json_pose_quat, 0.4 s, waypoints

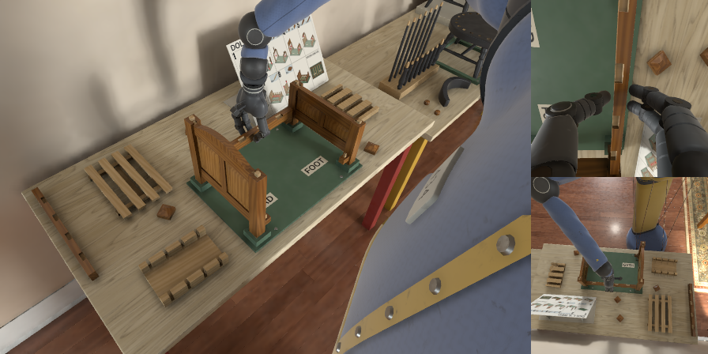R 605 -626 860, 6 -3 -100, 93 -37 6, 28, tips 0 -26 177, 15 25 178, -15 25 178. Base. Camera 206 165 1694, 26 -59 -77, -91 -42 2
{"arm": {"position": [0.605, -0.626, 0.860], "rotation": [0.026, 0.827, 0.561, 0.016], "gripper": 0.028, "thumb": [0.000, -0.026, 0.177], "index": [0.015, 0.025, 0.178], "middle": [-0.015, 0.025, 0.178]}, "base": [0.000, 0.000, 0.000]}

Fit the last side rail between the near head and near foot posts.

{"arm": {"position": [0.615, -0.620, 0.911], "rotation": [0.026, 0.821, 0.571, 0.017], "gripper": 0.034, "thumb": [0.000, -0.029, 0.177], "index": [0.015, 0.028, 0.178], "middle": [-0.015, 0.028, 0.178]}}
